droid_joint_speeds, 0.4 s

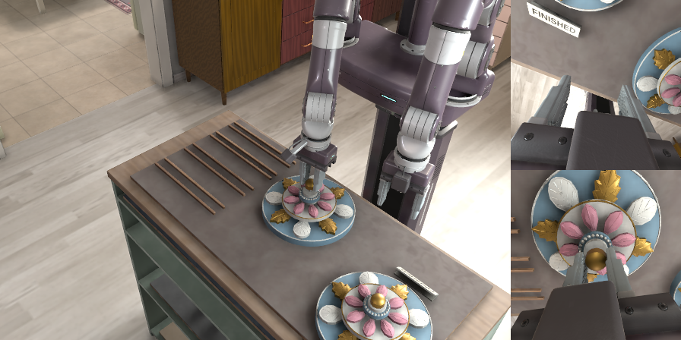R joints -36 36 32 80 -1 32 -153, 407 57 985, -1 -1 -100, -16 99 -1, 29. L joints 16 22 23 118 0 17 -1, 361 273 1034, 0 0 -100, 25 -97 0, 67. Torso joints 846. Base. Camera 1132 648 1834, -51 -56 -66, -74 67 0

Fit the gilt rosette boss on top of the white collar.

[0.00, 0.06, 0.01, -0.03, 0.00, -0.04, 0.00, 0.73, 0.00, 0.00, 0.00, 0.00, 0.00, 0.00, 0.00, 0.29, 0.000, 0.000, 0.000, 0.000]
